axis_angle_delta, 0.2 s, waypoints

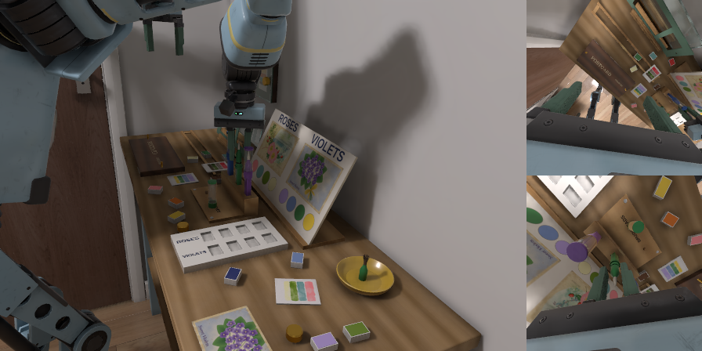R 385 -348 120, 0 0 -100, -53 85 0, 23. L 498 14 321, 0 0 -100, 0 -100 0, 110. Base. Camera -281 -859 443, 76 50 -41, 57 -82 4

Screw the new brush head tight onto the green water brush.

right position: 0.0 0.0 0.0; rotation: 0.01 0.00 -1.00 0.1; gripper: 0.0
base: 0.0 0.0 0.0
